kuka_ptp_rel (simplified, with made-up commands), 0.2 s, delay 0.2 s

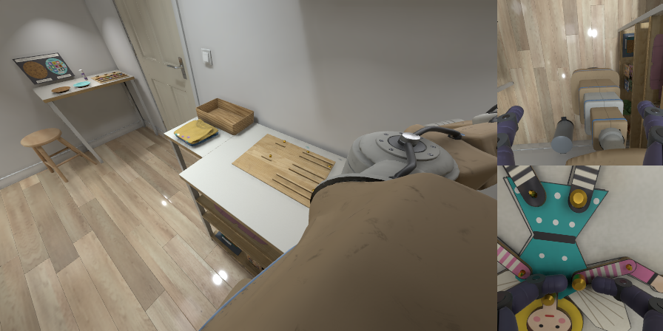R joints 84 126 -126 66 -53 20 28, -109 -712 20, 0 0 -100, 99 13 1, 24, tips 0 -21 130, 0 19 130. L joints 155 0 -136 81 -59 70 -106, 384 143 410, 0 0 -100, 0 -100 0, 126, tips 0 75 146, 0 -74 147. Torso joints 513. Base. Head -50 45. Camera 69 -65 585, 45 -54 -71, -77 -64 0

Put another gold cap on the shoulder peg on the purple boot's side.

R: PTP_REL {A1 -3.38, A2 -0.34, A3 4.09, A4 3.57, A5 -0.11, A6 -0.84, A7 -2.03}
R: GRIP(24.4)
R: SET_index({index_x 0.0, index_y -1.4, index_z -1.0})
